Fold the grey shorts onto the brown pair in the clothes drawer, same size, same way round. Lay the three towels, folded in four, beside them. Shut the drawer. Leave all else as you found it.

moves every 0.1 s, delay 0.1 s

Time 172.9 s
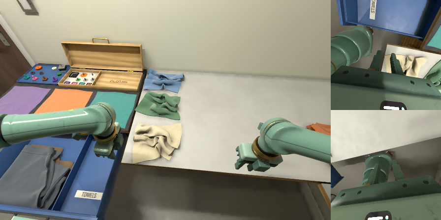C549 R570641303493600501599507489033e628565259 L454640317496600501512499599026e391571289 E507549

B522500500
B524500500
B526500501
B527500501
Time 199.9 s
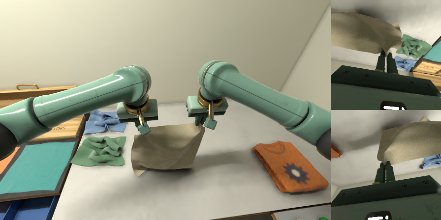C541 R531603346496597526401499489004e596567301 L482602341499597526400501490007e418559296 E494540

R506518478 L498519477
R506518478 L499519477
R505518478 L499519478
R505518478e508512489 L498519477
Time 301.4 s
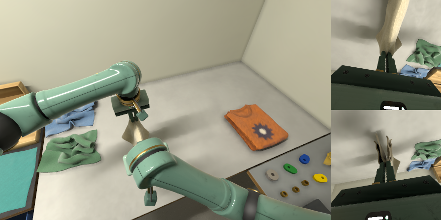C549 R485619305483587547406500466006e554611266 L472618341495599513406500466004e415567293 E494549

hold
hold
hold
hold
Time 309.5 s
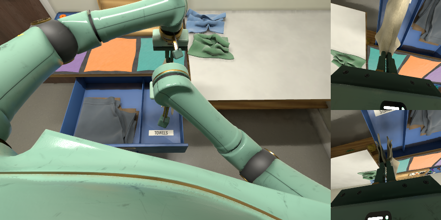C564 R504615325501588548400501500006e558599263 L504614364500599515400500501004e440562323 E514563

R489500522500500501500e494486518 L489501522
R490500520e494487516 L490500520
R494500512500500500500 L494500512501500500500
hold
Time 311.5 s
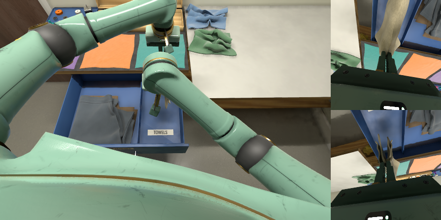C564 R499618331500589546400500501006e555596267 L499617369500599517400500501004e438564321 E514563

R500520499e500524501 L500519500e498521505
R500520500e499524501 L500520499e498521505
R500520500e499523502 L500520500e498521505
R500520500e500523502 L500520500e498521505
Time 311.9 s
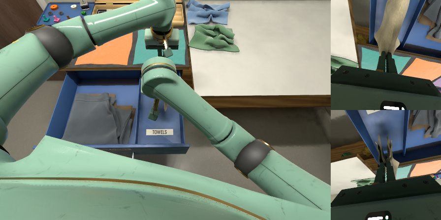C564 R498618328500589546400500501006e554597265 L499617366500599517400500501004e436564320 E514563

R500519499e499523502 L500519499e498521505
R500519499e499524501 L500519499e497521505
R500519499e499524501 L500519500e497520506
R500519500e498524502 L500519500e497520506
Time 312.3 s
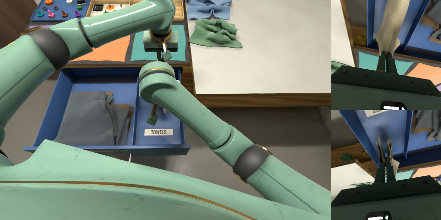C564 R498618324500589546400500501006e553598262 L498617363500598517400500501004e434564319 E514563

R499518500e498524502 L500517500e497519507
R499514499e496524502 L500514499e496516508
R500509499e496519501 L500509499e496511507
R500502500 L500501500e498503504
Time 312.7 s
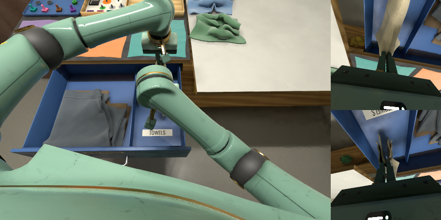C564 R496616321500589546400500501006e551599259 L497615359500598517400500501004e431562318 E514563

hold
R500500499501500500500
R500501499 L500501499
hold
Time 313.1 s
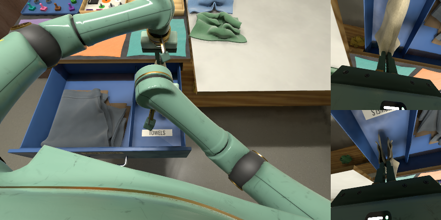C564 R496615321500588547400500501006e550599260 L497614359500599517400500501004e431562319 E514563

hold
hold
R506505499 L506505499
R512511499499500500500 L511511499
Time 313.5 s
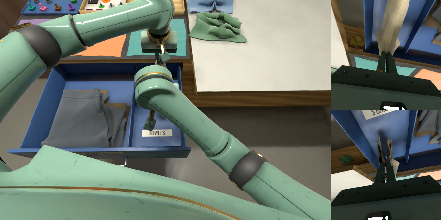C564 R498617320501588547400500501006e552600259 L499616359500599517400500501004e432562319 E514563

R514513500 L514514500
R514513500 L514514499
R513513499 L513513499
R513513499499500500500 L513512499
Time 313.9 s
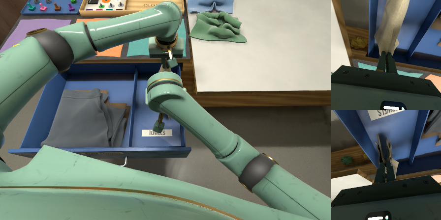C564 R503622320500589546400500501006e559601258 L503621359500599517400500501004e438565318 E514563

R513513499 L513513499
R514513499 L513513500
R514513499 L513513500
R513512499499500500500e516499498 L513512499
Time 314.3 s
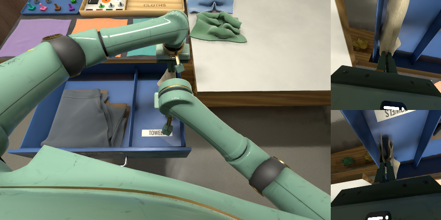C564 R509628320501589546400500501006e565602256 L509627359500599517400500501004e445568317 E514563

R508507499 L508507499
L502502499501500500500
hold
hold
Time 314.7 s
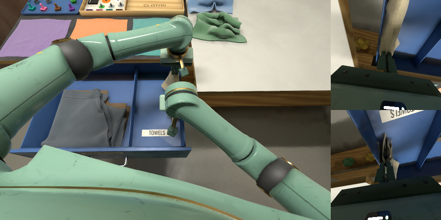C564 R511630320501589545400500501006e568602256 L511629359500598518400500501004e447569317 E514563

R500500500 L500499500
hold
hold
hold
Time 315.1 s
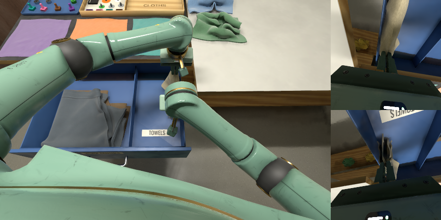C564 R511630320501589545400500501006e568602256 L511629359500598518400500501004e447569317 E514563

hold
hold
hold
hold
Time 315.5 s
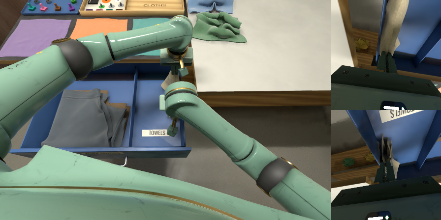C564 R511630320501589545400500501006e568602256 L511629359500598518400500501004e447569317 E514563

hold
hold
hold
hold
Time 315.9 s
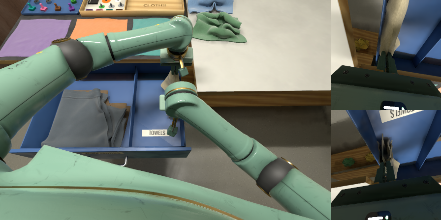C564 R511630320501589545400500501006e568602256 L511629359500598518400500501004e447569317 E514563

hold
hold
hold
hold
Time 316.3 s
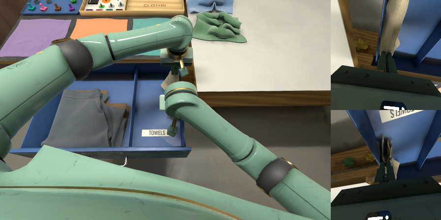C564 R511630320501589545400500501006e568602256 L511629359500598518400500501004e447569317 E514563

R499501499500500499500 L500502500500500494500
R499502499500500498500 L499504500500500487500
R498503500500500498500 L498504500500500485500
R499503500499500498500 L499503499500500485500
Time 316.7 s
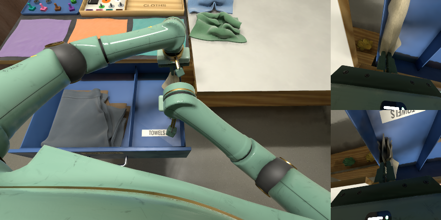C564 R511631320503589545400503501006e567602256 L511631359517597517401517500004e440572315 E514563

R500503500499500498500 L500503500500500485500
R499503499500500498500 L499504500500500485500
R499503499500500497500 L498505500500500485500
R499503499500500497500 L499504499500500484500
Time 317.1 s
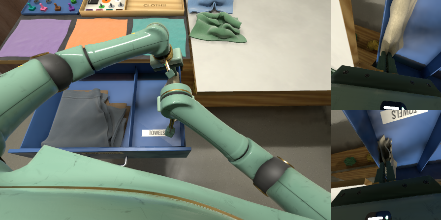C564 R511633320506590544400506501005e565602256 L511633359535592517406535500004e430577311 E514563

R499503500500500498500 L499504499500500484500
R499503500499500498500 L499504500501500486500
L499502500501500491500
R500500499500500499500
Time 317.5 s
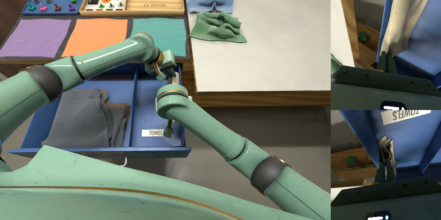C564 R510634321508590543400508501005e564602257 L510634359552584517415553501004e424581307 E514563

hold
hold
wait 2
R493496500 L493497500
R486494500 L487495500
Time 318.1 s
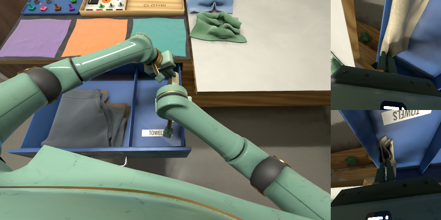C564 R510634320508590544400509501005e563602257 L510634359552584517415553501004e422581306 E514563

R483492500 L484495500
R484493499 L483496500
R482498500 L481499499
R478502500499500500500e484495507 L478503500
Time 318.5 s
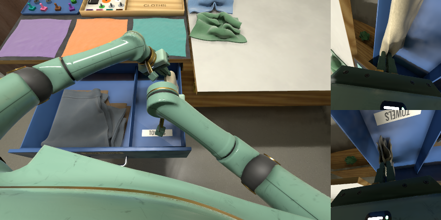C564 R503631320508590543400509501005e555601258 L503632359552584518415553501004e416579305 E514563

R477503500 L477505500
R477504499499500500500 L478506500
R480507499499500500500 L480508500
R482509499499500500500 L482509500
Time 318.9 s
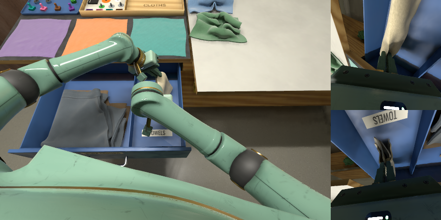C564 R493633321508590542400509501005e548598261 L493635359552584518415553501004e410579302 E514563

R483509500499500500500 L483510500
R484508500499500500500 L484509500
R490505499 L490505500
hold
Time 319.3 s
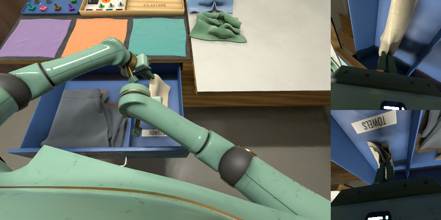C564 R486637321509591540400509501005e543596262 L486639359552584517415553501004e407579299 E514563

hold
hold
hold
hold
R505491500 L505490499
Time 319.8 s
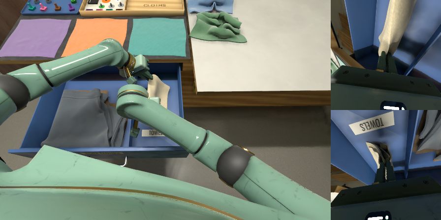C564 R486637320508591541400509501005e543596261 L486639359552584517415553501004e407579299 E514563

R510483500e507501500 L510481499
R514481499 L513479500
R515484500501500499500 L515482500
R516487500 L517484499
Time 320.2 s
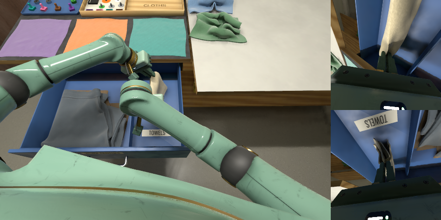C564 R491630321508591541400508500005e546598261 L491631359552584517415553501004e408577302 E514563

R518488499501500499500 L519486499
R520490499 L521489499
R522493499 L522492500
R523495500501500500500e518504497 L524495500
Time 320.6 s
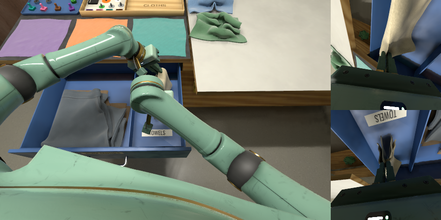C564 R498626321508590542400509500005e551600259 L498627359552584517415553501004e414577306 E514563

R525497500e521504497 L525497499
R528499499e523504495 L527499499
R527501499501500499500 L526501499
R516501499 L516500500
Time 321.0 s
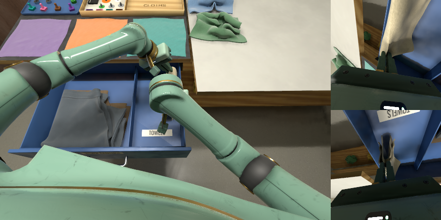C564 R511626320508590544400508500005e561602257 L511627359552584517415553501004e423578308 E514563

L505499500
R500500500 L500499499500500499500
hold
hold
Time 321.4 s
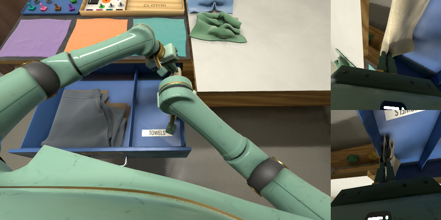C564 R512626321508590544400509500005e562602256 L512627359552583517415553501004e424578308 E514563

hold
hold
R501500499
L500500500500500500490
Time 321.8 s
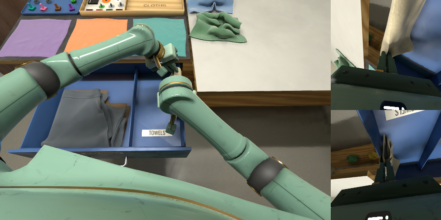C564 R512626321508590544400509500005e563602256 L512627359552583517415553501004e424578308 E514563

R500499499
hold
hold
hold
